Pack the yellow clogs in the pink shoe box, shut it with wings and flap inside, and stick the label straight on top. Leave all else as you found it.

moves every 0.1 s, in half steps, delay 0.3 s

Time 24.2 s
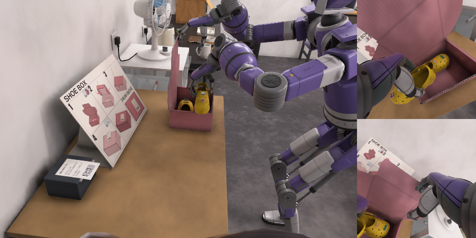C533 R516586543474597503404474512067t515506625i521588625m504588626r487588621e585591593 L530628515517598498598483488049t516485624i521421625m504421625r487422622e572590439

R461482475e488462476 L507548556t500489499r500502500
R485492490 L504564534
L502572517t499491498i499505499m500502499r500501500
L499570504t499492499
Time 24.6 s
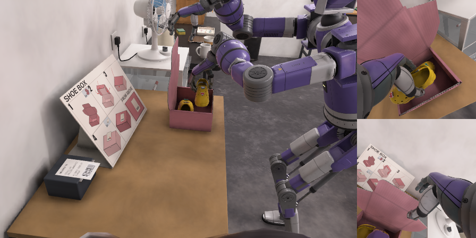C533 R505576536477597503403477512067t515506625i521588625m504588626r487588621e579579582 L532634534517598497598482487049t516485625i521421626m504421625r488422621e568592457

L498564499i500504499
L497554498t500490499i500506500
L497544500t501487498i500508499r501502500
L499536502t501485498m500503499e503510502
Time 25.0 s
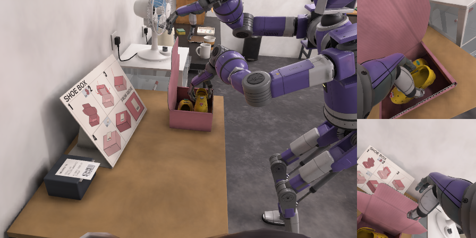C533 R504576536476597503404476512067t515506625i521588625m504588626r487588621e578577581 L532648537517598497598482487049t515485624i521421625m504421625r487422622e570599462

L498530499m500502500
Lt500486498m500502500r500502500
L498500499t500487498
Lt500488499
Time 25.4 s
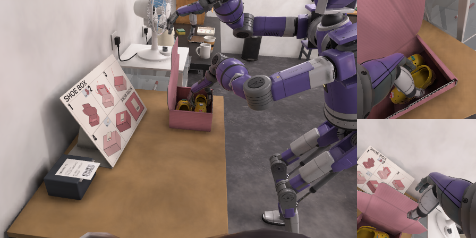C533 R505576536476597503404476512067t515506625i521588625m504588626r487588621e578577581 L532657537516599497598483487048t516485624i521422625m504422625r488422622e572603462

Lt500489499i500507500
Lt500490499i500506500
hold
R499500502 Lt500491499i499505499m500502500
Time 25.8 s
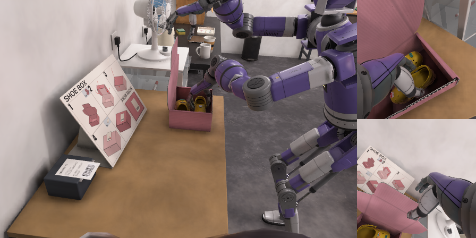C533 R504576536476597503404476512067t515506625i521588625m504588626r487588621e578577581 L532658537517599498598483487048t516484624i521422625m504421625r487422622e572603462

Lt500492499i499504499
Lt500493499
Lt500492499i500505500
Lt500491499i500506500
R497508500t500504500i500495500m500495500r500495500 Lt500495500i500503500m500501500r500501500
R492522501 Lt500499500i500500499m500501500r500501500
R489534501t500504500i500495500m500495500r500495500 Lt500501500i500499500m500499500r500499500
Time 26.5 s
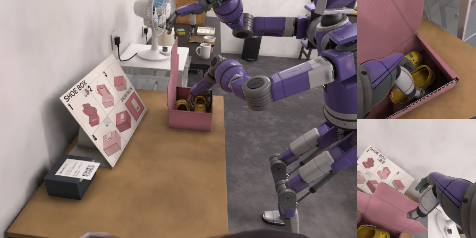C533 R504576536476597503404476512067t515506625i521588625m504588626r487588621e578577581 L532658537517599498598483487049t515485624i521421625m504421625r487422622e572603462

R488542503t500504500i500495500m500495500r500495500 L499500502t500501500i500498500m500498500r500498500
R489540501t500504500i500495500m500495500r500495500 Lt500501500i500498500m500497500r500497500
R489536501t500504500i500495500m500494500r500495500 L497500500t500502500i500497500m500496500r500496500
R492528501t500504500i500495500m500494500r500495500 L494498501500498500500t500508500i500492500m500491500r501491500
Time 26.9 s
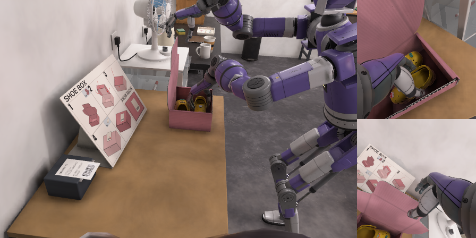C533 R503580536476597503404476512059t515509625i521583625m504584626r487584621e579579581 L532658537517599498598483487052t515487625i521420625m504421626r487422622e572603462

R494520501t500504500i500495500m500494500r500495500 L494494501m500490500r501490499
R498510499t500504500i500495500m500494500r500495500 L496482502i500496500m500490499r500494499
Rt500504500i500495500m500494500r500495500 L497468500t499505499
R500500500t500505500i500495500m500494500r500495500 L498454499t499504499m501494499
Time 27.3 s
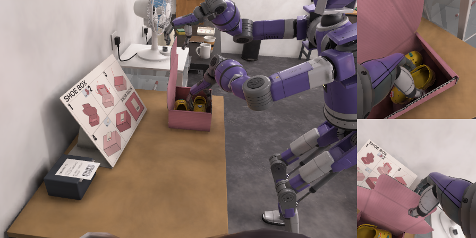C533 R501587537476597503404476512048t515514625i521577625m504577626r487578621e579584582 L531658537517599498598483488058t515490625i521416625m504417626r487417622e571603463

Rt500505500i500495500m500494500r500495500 L501442493502500501500m500501500
Rt500505500i500495500m500494500r500495500 L502434481504500501500t500501500m500504501
Rt500505500i500495500m500494500r500495500 L506434464508500503500t500499501
Rt500505500i500495500m500494500r500495500 L507448442513500505500m500503500e507484419
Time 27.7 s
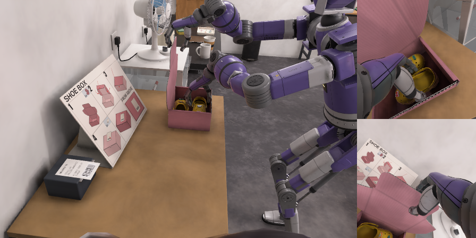C533 R500588537476597503404476512037t515519625i521571625m504570626r487571621e579584582 L530651537517599498598483488071t515495624i521412625m504407625r487411621e570600462

Rt500506500i500495500m500494500r500495500 L511464417518498509500t500498500e523494389
Rt500506500i500495500m500494499r500495500 L511482405523498510500e542504375
Rt500506500i500495500m500494499r500495500 L511496402524498511500e557510375
Rt500505500i500495500m500494500r500495500 L510510409521498509500e563510387
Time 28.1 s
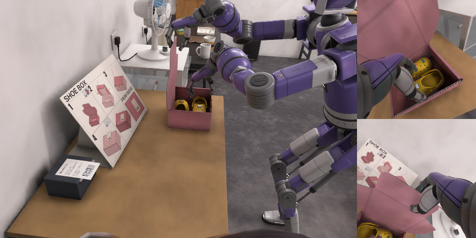C533 R500588537476597503404476512024t515524625i521565625m504562626r487565621e579584582 L531638530514599504598487487069t515496625i521412625m504411626r487411621e570596452

Rt500506500i500495500m500495500r500495500 L510522432515498507500e557508418
Rt500506500i500495500m500495500r500495500 L506528457510500503500
Rt500506500i500495500r500495500 L501532476506500502500
Rt499506500i500494500r500495500 L501528488
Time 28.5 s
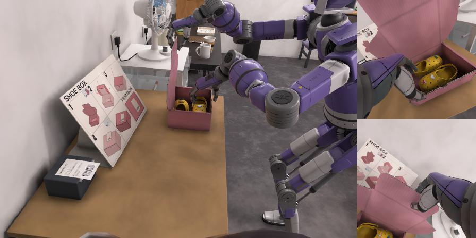C533 R500588537476597503404476512011t515531625i521559625m504555625r487559621e579584582 L533637510505598520599497488068t515494624i521412625m504412625r487411621e581598426

Rt500506498i500497499m501497499r500493500 L501514496
Rt501518492i499491495m501493496r500494500
Rt503529486i499485491m501490494r501495498
Rt504532484i499485491m501490494r501493497
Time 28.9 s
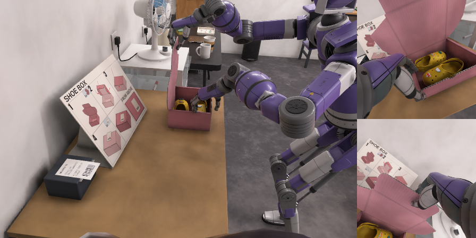C533 R500588537476597503404476512001t515537625i521553626m504552626r487553622e580584582 L534642504503597525599500488068t515494624i521412625m504412625r487411621e588600419

Rm501489495 Lr501501501
hold
Ri498485493r502492497
Rm498489494r502492496
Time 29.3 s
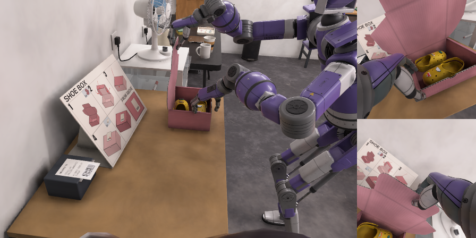C533 R500588537476597503404476511000t516538624i522551624m505551625r487551622e580584582 L534643504503597525599500488068t515494624i521412625m504412625r487411621e588600419

R501498498
Lm500499501
Lr500501500
hold
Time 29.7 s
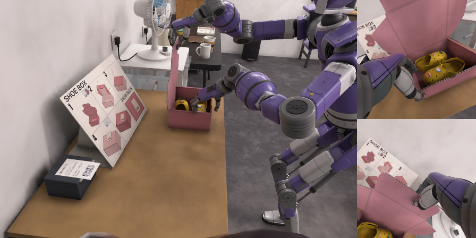C533 R500588537476597503404476511000t515539624i518551624m505551626r487551623e580584582 L534643504503597525599500488068t515494624i521412625m504412625r488411622e588600419

Lm499500500
R500498500500502503500
R503500502501502511500 L500504500
R506502502502504520500 L500506500
R508504503503504528500
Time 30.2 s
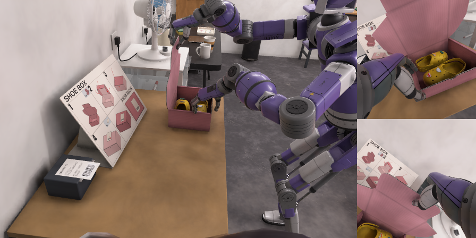C533 R501588537476597503404476511000t514539624i517551624m501550625r486550622e580584582 L534643504503597525599500488068t515494624i521412625m504412626r488411622e588600419

R509506502504504534500 L500506500501500498500
R509508502504504534500
R508512499506502535500e520534526
R508516499506502538500e523536526
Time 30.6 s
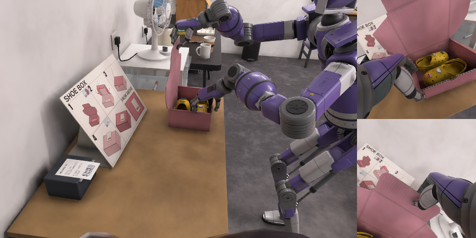C533 R501588537461592505409460512000t514539624i517551624m501550625r486551622e582588585 L534643504503597525599501488068t515494624i521412625m504412626r488411622e588600419

R508520499504502536500e524540521
R506526499504502536500e526544515
R503532500504502536500t505529486r503490495e526544513 Lm500500499
R500538500504502536500
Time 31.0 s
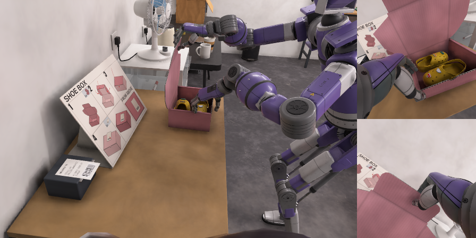C533 R503589537438578509423437511000t514539624i517552625m501551626r486552623e586596591 L534643504502597526599501488068t515494624i521412625m504412626r488411622e588600419

R497544500504502536500
R494550501504502536500 Lm499500500r499502500
R493550502506502535500
R488550503504502536500
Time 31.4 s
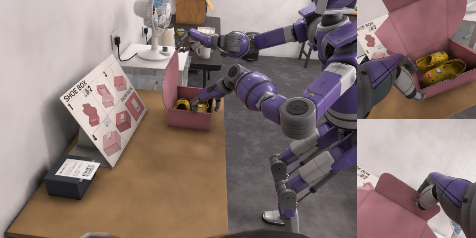C533 R504592537419558512443418508000t514540623i517552625m501551626r487552623e591604594 L534643504502597525599501488068t515494624i521412625m504411625r488410622e588600419

R485552503504502536500r501492496e515530484
R482556504504500536500e509524479 Lm500500501
R480554502504500534500
R486538502502500520500
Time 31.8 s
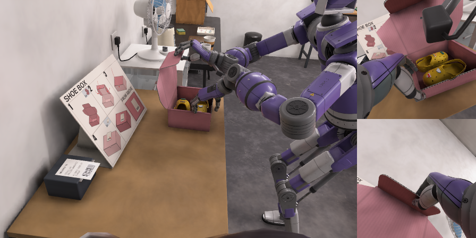C533 R502599538407533514467406505000t514539624i517551624m501551625r487551622e597613593 L534643504502597526599501488068t515494624i521412625m504412625r487411621e588600419

hold
hold
Lm500499500r500502501
R497508500t503523490i503489495m503490495r502495498 Lt500497500i500502500m500503500r500504501
